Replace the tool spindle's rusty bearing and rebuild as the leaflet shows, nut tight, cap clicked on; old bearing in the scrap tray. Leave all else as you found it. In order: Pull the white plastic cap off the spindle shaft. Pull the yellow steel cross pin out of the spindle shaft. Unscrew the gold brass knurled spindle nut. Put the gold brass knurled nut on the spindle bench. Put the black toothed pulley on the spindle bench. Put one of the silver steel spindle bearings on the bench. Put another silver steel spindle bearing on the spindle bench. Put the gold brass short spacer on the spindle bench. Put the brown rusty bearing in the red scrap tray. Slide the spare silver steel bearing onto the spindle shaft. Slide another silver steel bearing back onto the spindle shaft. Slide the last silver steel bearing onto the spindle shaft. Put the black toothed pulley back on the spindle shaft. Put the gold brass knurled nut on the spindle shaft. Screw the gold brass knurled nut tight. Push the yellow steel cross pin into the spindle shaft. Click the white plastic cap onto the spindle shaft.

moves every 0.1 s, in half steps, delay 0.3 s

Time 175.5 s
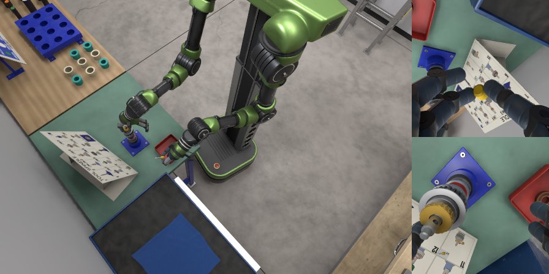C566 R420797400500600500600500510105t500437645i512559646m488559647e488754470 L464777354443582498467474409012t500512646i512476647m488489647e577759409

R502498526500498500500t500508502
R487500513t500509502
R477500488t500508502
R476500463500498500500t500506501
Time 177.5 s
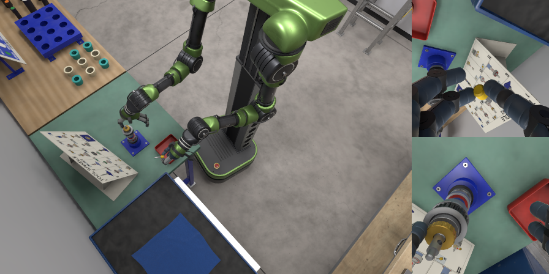C566 R421797406500600500599500515106t500436645i512559646m488559647e491756475 L464777354442582498467474409012t500512646i512476647m488489647e577759409

R482498465500498500500
Rt500501500
Rt500497500
Rt500496499
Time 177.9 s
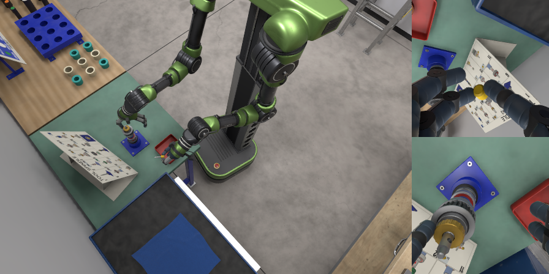C566 R417797404500600500599500516098t500444646i512559646m488559647e489755474 L464777354442582498467474409012t500512646i512476647m488489647e576759409

Rt500496499
hold
R496498501500492500500
R486498498500476500500t500499500
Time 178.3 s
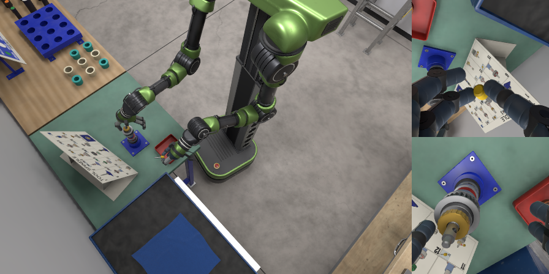C566 R417797402500600500599500517100t500442646i512559646m488559647e487754472 L464777354442582498467474409012t500512646i512476647m488489647e577759409

R476498496500462500500
R474498496500454500500
R472496497499450502500
R472496497499448502500
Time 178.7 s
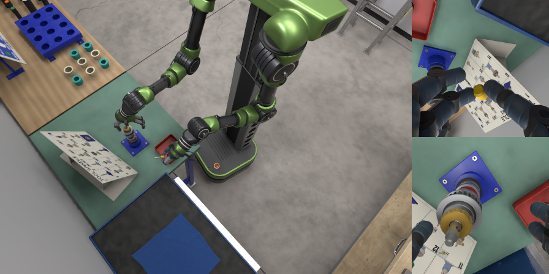C566 R415797402500600500597500524102t500440645i512559646m488559647e487754472 L464777354442582498467474409012t500512646i512476647m488489647e576759409

R476496496499458502500
R486498498499474502500
R494498500
hold
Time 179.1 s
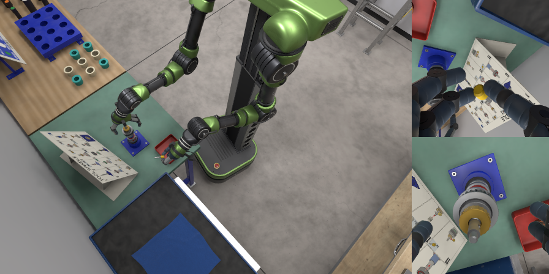C566 R411797401500600500587500550102t500440645i512559646m488559647e485754472 L464777354442582498467474409012t500512646i512476647m488489647e577759409

R501498503498498499500
hold
hold
R501498503500500500500
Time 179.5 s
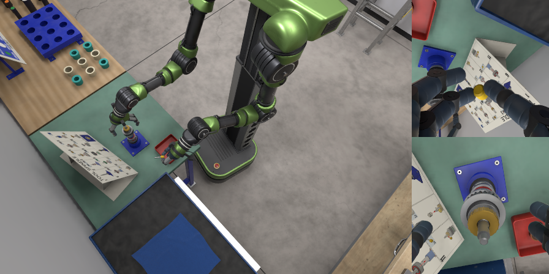C566 R409797400499600500582500557102t500440645i512559646m488559647e483753472 L464777354442582498467474409012t500512646i512476647m488489647e577759409

Rt500510500i500490500m500490500
Rt500530500i500474501m500474501
Rt500533500i500474500m500474500
Ri500478500m500477500
Ri500483499m500483499
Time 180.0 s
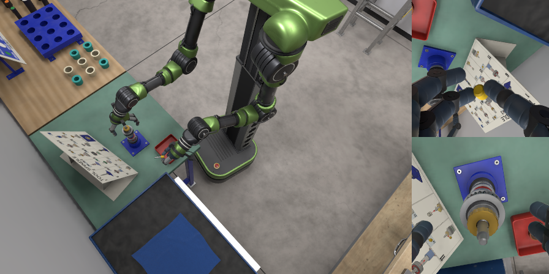C566 R409797401500600500582500557100t500441645i512558646m488558647e483753472 L464777354442582498467474409012t500512646i512476647m488489647e577759409

hold
Rt500502500
hold
hold
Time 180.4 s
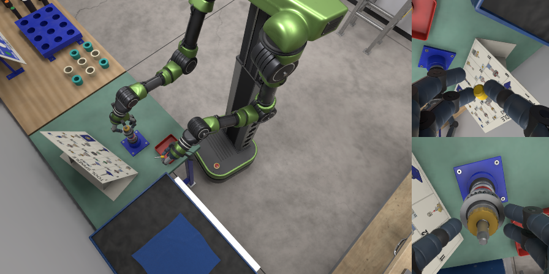C566 R409797401500600500582500557040t500473646i512530647m488530647e483753472 L464777354442582498467474409012t500512646i512476647m488489647e577759409

hold
Rt500504500i500496500m500496500
Rt500505500m500495500
Rt500505500i500496500m500495500
Rt500505500i500501500m500501500
Rt500501500i500499500m500498500
